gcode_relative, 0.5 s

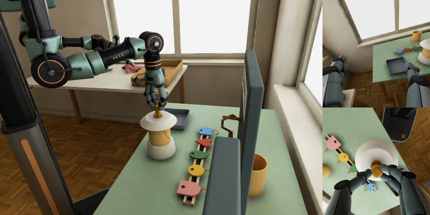R 362 -230 223, 1 0 -100, -20 98 0, 16, tips 0 -18 145, 12 16 146, -12 15 146. L 461 203 324, 69 -65 -32, -73 -62 -29, 126, tips 0 75 145, 12 -74 147, -12 -74 147. Base. Camera 56 -900 578, 39 81 -45, 88 -47 -8

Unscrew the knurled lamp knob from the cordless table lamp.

T1 G91 G1 X1.1 Y1.5 Z0.2 A-0.2 B0.2 C57.4 S1.5
T2 G91 G1 X0.0 Y0.4 Z-0.1
